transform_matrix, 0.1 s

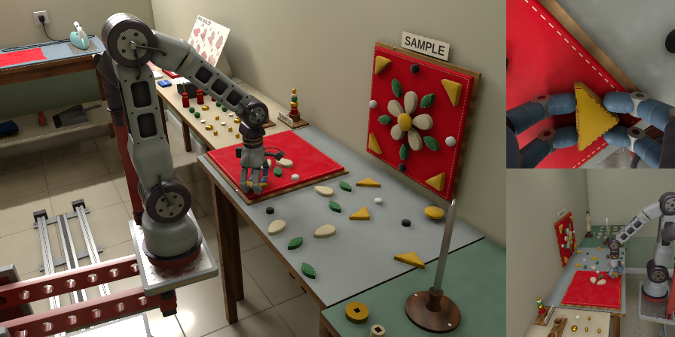R 591 15 16, 0 -1 -100, -61 -79 1, 23, tips 18 -19 129, 18 20 129, -18 20 129, -18 -19 129. Base. Camera 206 -1093 756, 28 82 -50, 93 -35 -5
matrix: 0.791 -0.612 -0.003 0.591 -0.612 -0.791 -0.006 0.015 0.002 0.007 -1.000 0.016; gripper: 0.023; thumb: 0.018 -0.019 0.129; index: 0.018 0.020 0.129; middle: -0.018 0.020 0.129; ring: -0.018 -0.019 0.129
base: 0.000 0.000 0.000

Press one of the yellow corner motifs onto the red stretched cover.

matrix: 0.792 -0.610 -0.006 0.591 -0.610 -0.792 -0.005 0.015 -0.002 0.008 -1.000 0.018; gripper: 0.007; thumb: 0.018 -0.012 0.127; index: 0.018 0.007 0.125; middle: -0.018 0.007 0.125; ring: -0.018 -0.008 0.125
